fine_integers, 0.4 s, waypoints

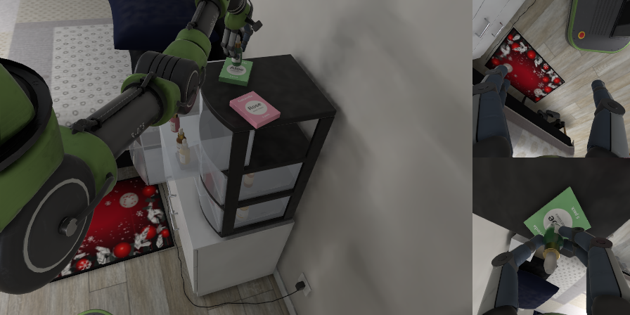R 867 -100 1272, 14 -4 -99, -96 25 -14, 23, tips 0 -19 145, 12 20 146, -12 22 147. L 364 221 804, 0 0 -100, -100 0 0, 126, tips 0 75 145, 12 -74 147, -12 -74 147. Camera 26 -452 1779, 63 23 -74, 44 -89 9
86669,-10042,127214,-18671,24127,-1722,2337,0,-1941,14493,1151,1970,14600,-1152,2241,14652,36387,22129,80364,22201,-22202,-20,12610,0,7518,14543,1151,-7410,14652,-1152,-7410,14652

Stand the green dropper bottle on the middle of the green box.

86624,-10236,126759,-18731,24213,-1456,839,0,-834,14112,1151,1145,14318,-1152,1197,14323,36406,22125,80363,22206,-22210,-19,12610,0,7518,14543,1151,-7410,14652,-1152,-7410,14652
